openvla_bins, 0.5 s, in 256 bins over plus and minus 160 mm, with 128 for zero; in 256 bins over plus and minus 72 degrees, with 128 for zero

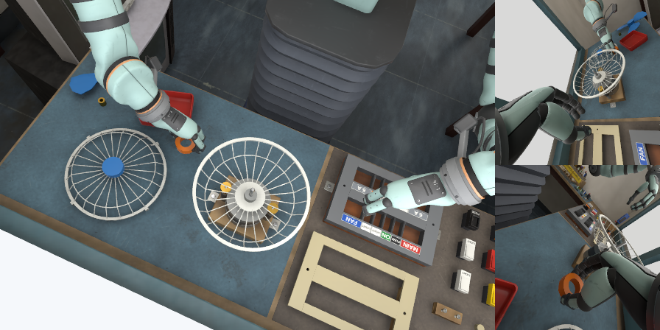R -131 -52 728, -11 36 93, 89 45 -7, 33, tips 13 16 105, 20 61 105, 5 63 105. L 217 64 555, -11 36 92, 96 -20 20, 21, tips 12 -23 104, 20 -56 106, 5 -56 105. Base. Camera 756, 11 -36 -93

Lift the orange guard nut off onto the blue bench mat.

121 145 176 127 128 129 58 128 125 130 128 130 129 128 129 129 128 128 128 128 128 128 68 128 128 128 128 128 128 128 128 128 128 128 128
